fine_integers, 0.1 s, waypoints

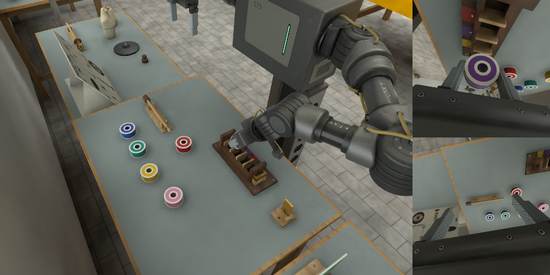R 345 -175 354, 0 0 -100, 0 100 0, 110. L 358 161 106, -3 -55 -84, 100 -6 0, 57. Camera 796 590 795, -38 -54 -75, -82 58 0
34525,-17549,35423,9,31402,36,11000,35797,16052,10639,19539,18430,-5817,5708

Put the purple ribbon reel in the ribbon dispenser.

34511,-17535,35437,9,31401,34,11000,35819,16108,10289,19527,18432,-5832,5128
